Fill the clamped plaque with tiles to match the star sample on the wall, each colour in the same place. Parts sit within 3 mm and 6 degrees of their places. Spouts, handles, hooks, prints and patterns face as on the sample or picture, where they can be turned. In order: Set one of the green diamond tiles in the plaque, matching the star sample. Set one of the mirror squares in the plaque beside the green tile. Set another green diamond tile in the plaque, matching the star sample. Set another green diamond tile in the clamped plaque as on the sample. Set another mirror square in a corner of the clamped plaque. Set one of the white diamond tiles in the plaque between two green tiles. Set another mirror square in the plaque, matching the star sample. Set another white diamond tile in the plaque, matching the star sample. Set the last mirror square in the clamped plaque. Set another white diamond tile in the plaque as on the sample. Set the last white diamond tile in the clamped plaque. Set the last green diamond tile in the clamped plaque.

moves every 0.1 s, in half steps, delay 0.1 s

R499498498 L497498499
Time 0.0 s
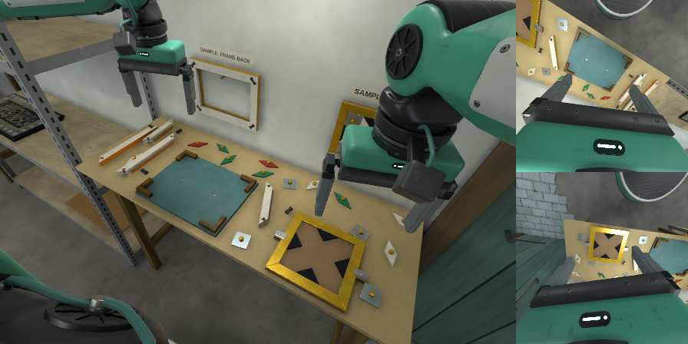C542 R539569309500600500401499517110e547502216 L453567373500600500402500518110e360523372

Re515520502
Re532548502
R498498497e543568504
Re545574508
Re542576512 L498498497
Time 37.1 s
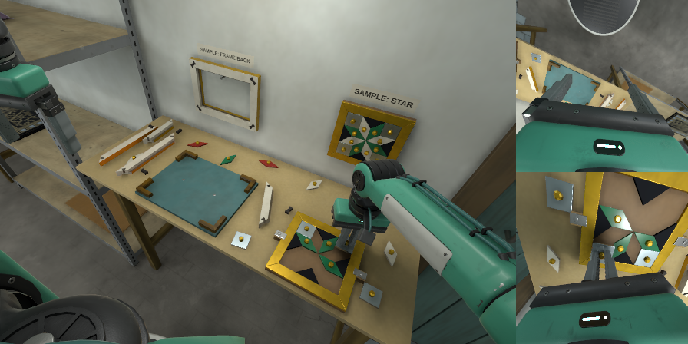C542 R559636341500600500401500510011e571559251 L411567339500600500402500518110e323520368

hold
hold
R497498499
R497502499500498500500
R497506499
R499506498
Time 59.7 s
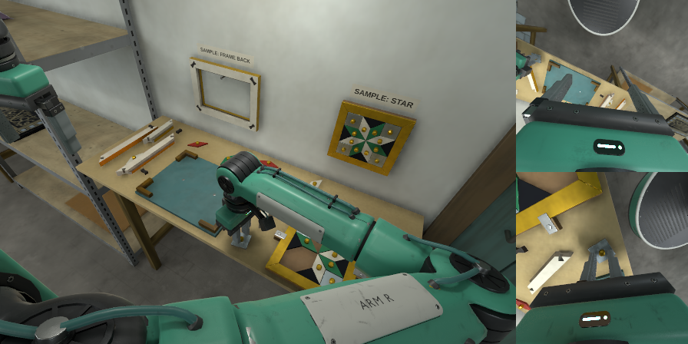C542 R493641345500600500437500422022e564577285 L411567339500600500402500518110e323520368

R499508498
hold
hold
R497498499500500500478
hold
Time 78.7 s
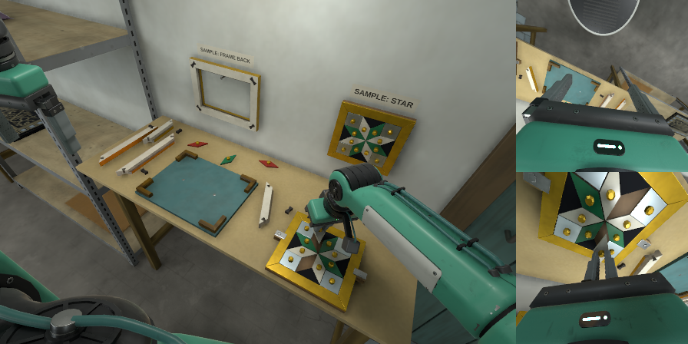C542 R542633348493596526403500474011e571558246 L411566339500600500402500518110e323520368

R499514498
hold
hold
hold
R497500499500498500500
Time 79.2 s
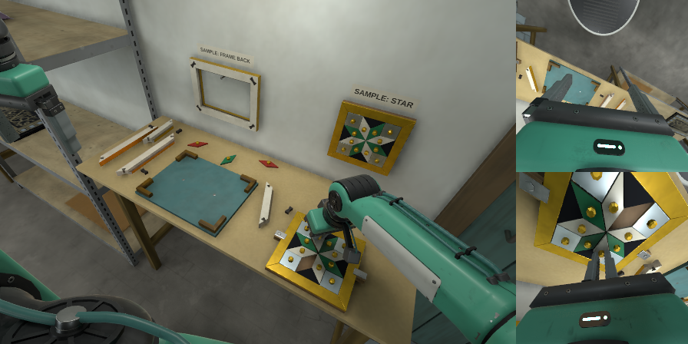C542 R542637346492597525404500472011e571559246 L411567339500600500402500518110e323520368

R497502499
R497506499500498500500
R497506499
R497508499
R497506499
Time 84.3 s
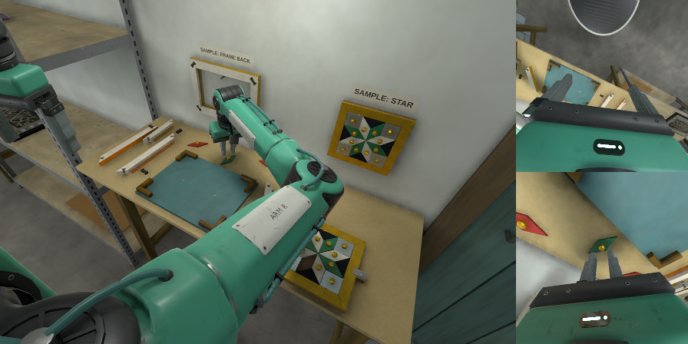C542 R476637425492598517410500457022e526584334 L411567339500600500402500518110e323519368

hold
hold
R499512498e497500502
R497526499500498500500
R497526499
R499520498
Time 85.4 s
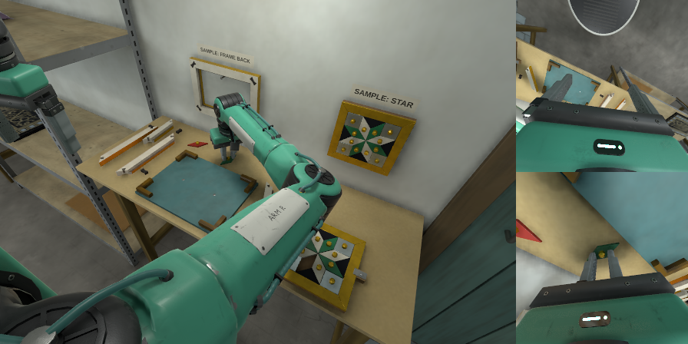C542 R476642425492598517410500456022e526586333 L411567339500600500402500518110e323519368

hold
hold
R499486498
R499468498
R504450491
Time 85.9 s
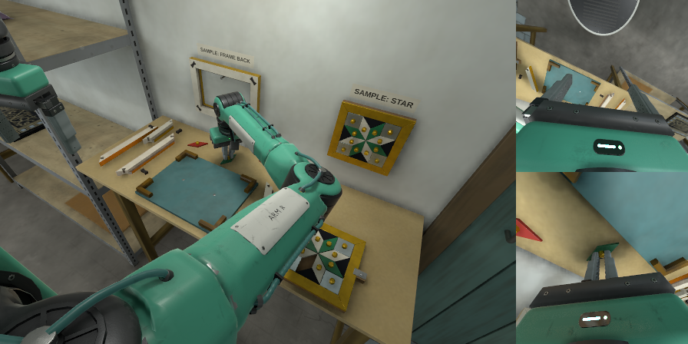C542 R476641425492598517410500456011e526585333 L411567339500600500402500518110e323519368

R513444476500502500500
R526450454500504500500
R540460431500504500500
R550472413500504500500e574490436
R555486406500504500500
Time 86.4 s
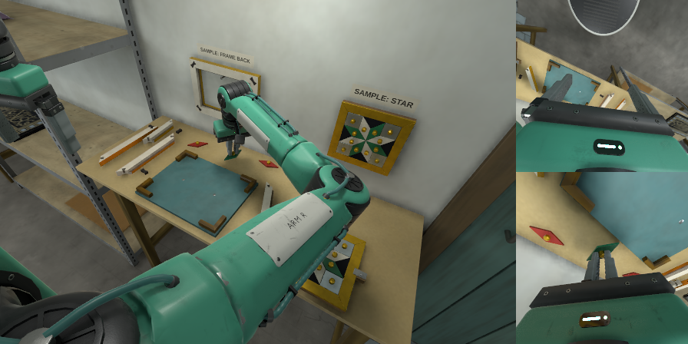C542 R482629414492598518409501458011e535582327 L411567339500600500402500518110e323519368

R555496406498504501500
R555500406498504501500
R555500406498504501500
R554498404500504500500
R554498404499504498500
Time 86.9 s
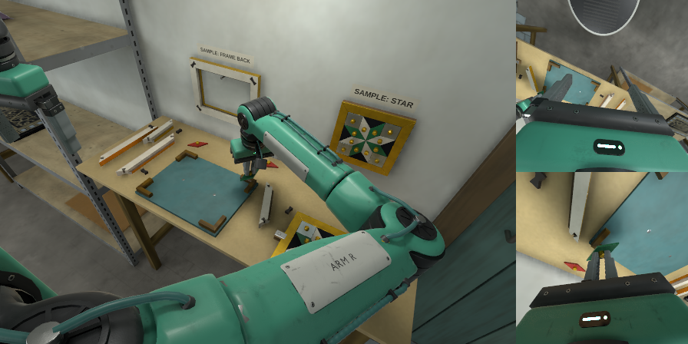C542 R497628390492598518407500462011e554580306 L411567339500600500402500518110e323519368

R557500405499504498500
R555500406498504501500
R555498406498504501500
R553498407500504500500
R553498407500504500500
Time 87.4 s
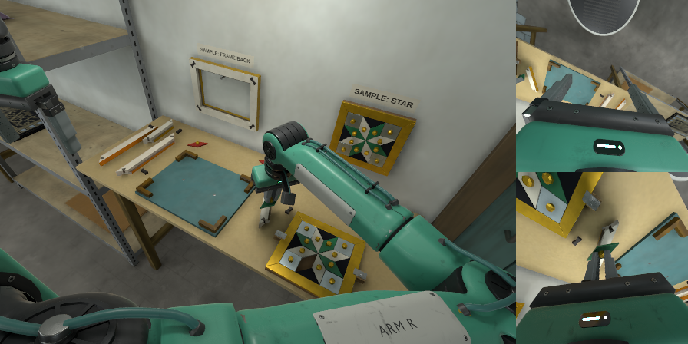C542 R513628365493598518406500466011e567574279 L411567339500600500402500518110e323519368

R553498407500504500500
R555498406497506499500
R554502408
R549510411500504500500
R543520425500504500500
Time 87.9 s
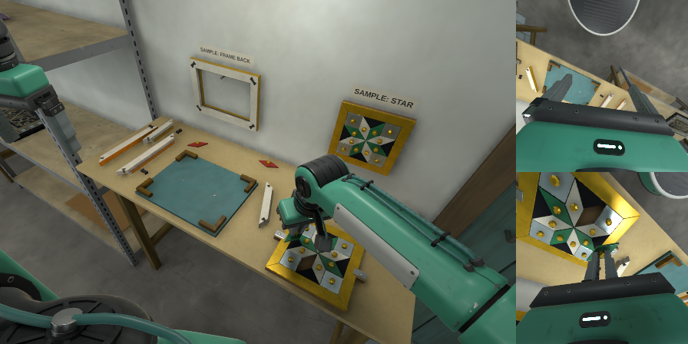C542 R527628341494598518405500469011e571561250 L411567339500600500402500518110e323520368

R531532444500504500500
R518538468
R508532486
R501520497
R497508499
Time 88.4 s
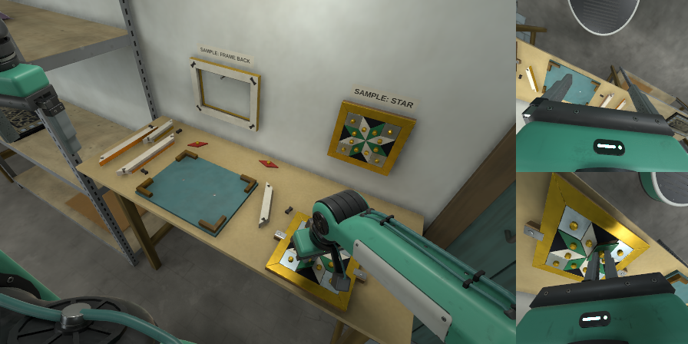C542 R534637330494598519404500471011e570552238 L411567339500600500402500518110e323520368

hold
hold
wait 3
R498496501
hold
R497498499
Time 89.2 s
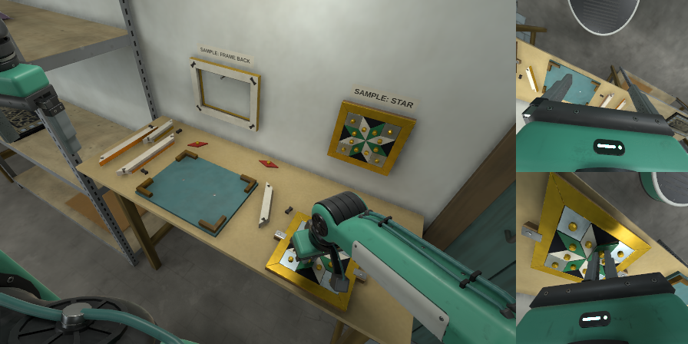C542 R534637330494598519404500472011e570553238 L411567339500600500402500518110e323520368

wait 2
R497500499
R496502498500498500500
R496504498
R499506498
R499506498
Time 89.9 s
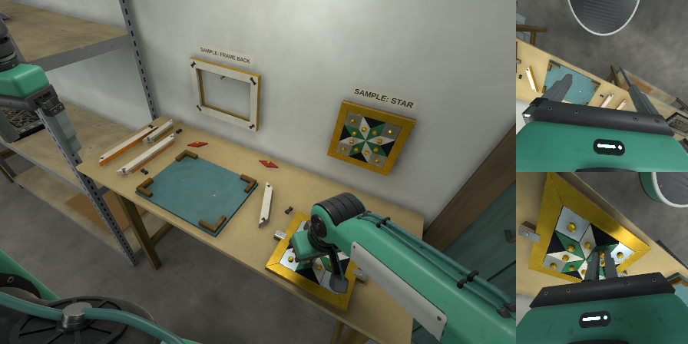C542 R533638330494598519404500471011e570553238 L411567339500600500402500518110e323520368

R499506498
hold
hold
hold
R497498499500500500511
hold
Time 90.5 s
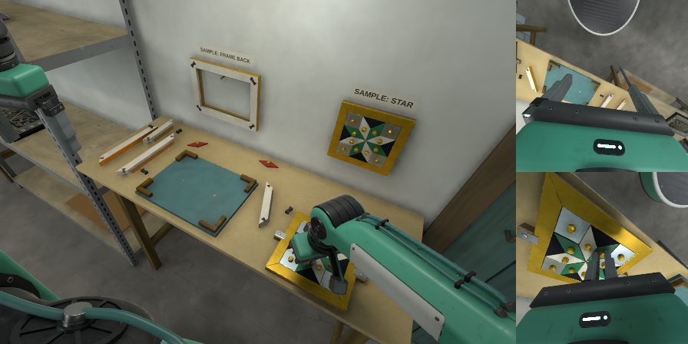C542 R533640330494598518404500471011e570553239 L411567339500600500402500518110e323520368

hold
hold
R499490498
R499476498
R498458492500500500540
R498442485500500500540
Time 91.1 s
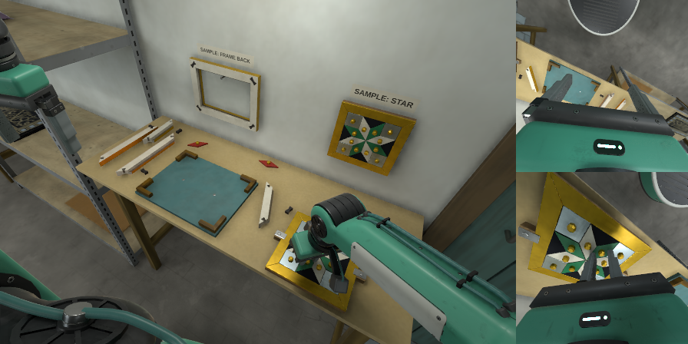C542 R533638330494598518404500471022e570553238 L411567339500600500402500518110e323520368

R498432471500500500540e490474461
R499424456500500500526e484464444
R500426446e478460434
R499436444
R498452450
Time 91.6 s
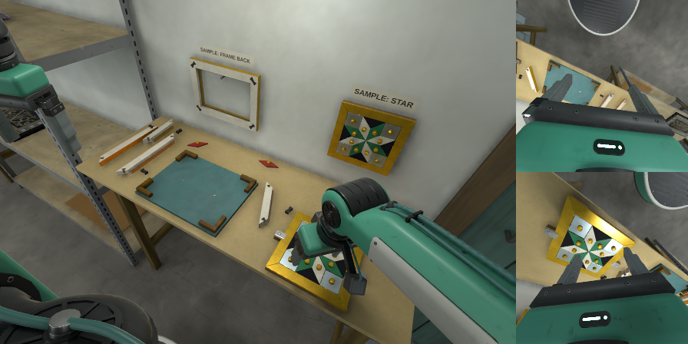C542 R534620322494598519404500471080e567544226 L411567339500600500402500518110e323520368

R498464459
R498478471
hold
R498496497
hold
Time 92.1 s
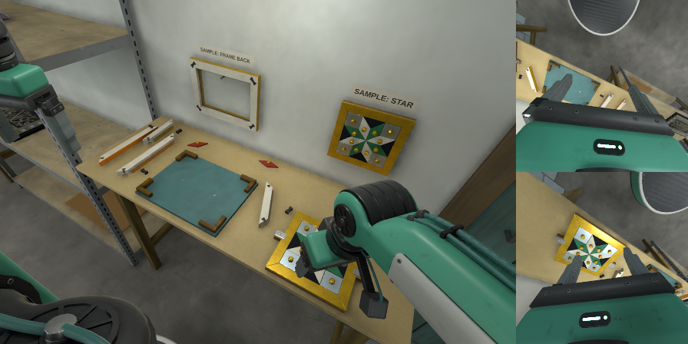C542 R534612313494598518404500471080e561537215 L411566339500600500402500518110e323520368

hold
hold
hold
R498498497
hold
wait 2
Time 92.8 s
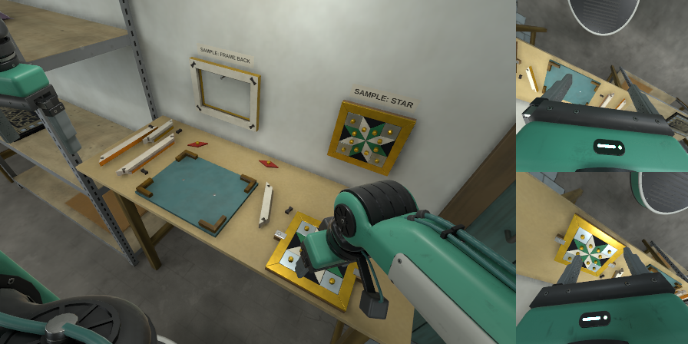C542 R534612313494598518404500471080e561537215 L411567339500600500402500518110e323520368

hold
hold
hold
hold
hold
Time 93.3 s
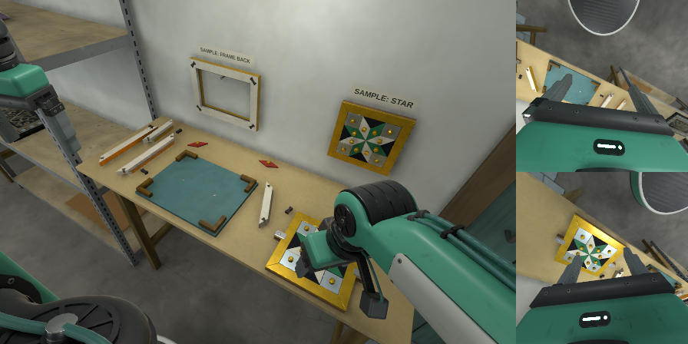C542 R534612313494598518404500471080e561537215 L411567339500600500402500518110e323520368

hold
hold
hold
hold
hold
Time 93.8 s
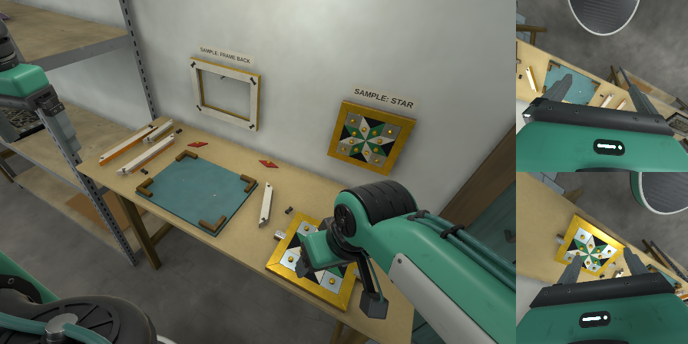C542 R534612313494598518404500471080e561537215 L411567339500600500402500518110e323520368

done
